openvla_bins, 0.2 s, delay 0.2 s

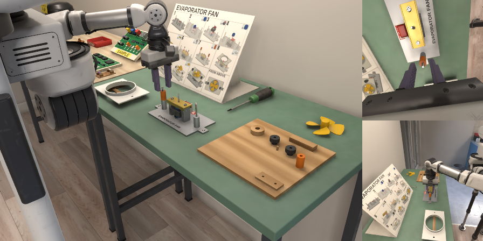R -58 -113 1041, 6 87 48, -78 34 -52, 32. Base. Camera 483, -6 -87 -48

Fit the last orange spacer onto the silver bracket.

151 134 104 128 128 128 74 128 128 128
